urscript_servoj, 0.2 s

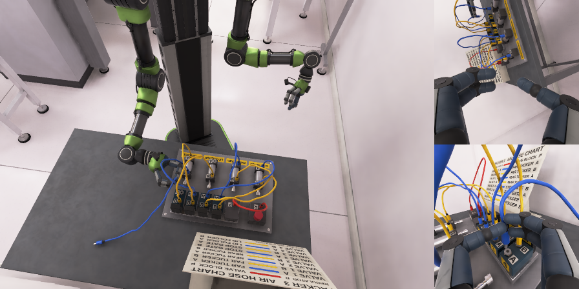R joints 37 -5 79 86 -97 -19, 521 -266 158, 93 36 0, 36 -93 4, 0, tips 0 -9 126, 12 4 132, -12 9 129. L joints 54 -11 112 31 -102 -114, 374 330 182, 50 -78 -38, 0 44 -90, 31, tips 0 24 129, 12 -24 130, -12 -24 130. Torso joints 751. Base. Camera 914 -279 1073, -46 22 -86, 39 92 2
servoj([0.6393, -0.0931, 1.3749, 1.5049, -1.6862, -0.3256]) # right
rq_move(255) # right
set_thumb([0.000, -0.009, 0.126]) # right
set_index([0.012, 0.004, 0.132]) # right
set_middle([-0.012, 0.009, 0.129]) # right
servoj([0.9452, -0.1848, 1.9608, 0.5328, -1.7809, -1.9839]) # left
rq_move(193) # left
set_thumb([0.000, 0.024, 0.129]) # left
set_index([0.012, -0.024, 0.130]) # left
set_middle([-0.012, -0.024, 0.130]) # left
set_torso([0.751])
set_base([0.000, 0.000, 0.0000])

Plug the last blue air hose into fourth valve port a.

servoj([0.5766, -0.0445, 1.2669, 1.5178, -1.6240, -0.3877]) # right
set_thumb([0.000, 0.002, 0.119]) # right
set_index([0.012, -0.008, 0.122]) # right
set_middle([-0.012, -0.002, 0.123]) # right
rq_move(192) # left
set_thumb([0.000, 0.024, 0.130]) # left
set_base([0.000, 0.000, -0.0001])
